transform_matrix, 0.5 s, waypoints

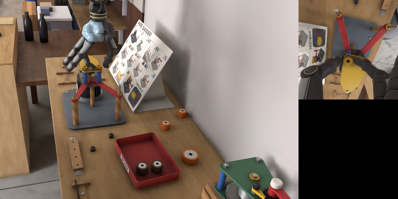R 663 -87 1044, 0 0 -100, -86 50 0, 31, tips 0 -29 175, 30 124 157, 0 25 177, -30 122 159. Camera -220 -833 1572, 75 43 -51, 53 -84 7
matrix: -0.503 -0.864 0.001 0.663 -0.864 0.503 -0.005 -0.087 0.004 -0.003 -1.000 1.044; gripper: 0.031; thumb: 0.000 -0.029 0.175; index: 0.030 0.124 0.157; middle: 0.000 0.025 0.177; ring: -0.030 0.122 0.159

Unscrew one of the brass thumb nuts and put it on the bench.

matrix: -0.503 -0.864 0.001 0.663 -0.864 0.503 -0.005 -0.087 0.004 -0.004 -1.000 1.043; gripper: 0.034; thumb: 0.000 -0.029 0.176; index: 0.030 0.124 0.158; middle: 0.000 0.028 0.178; ring: -0.030 0.125 0.157
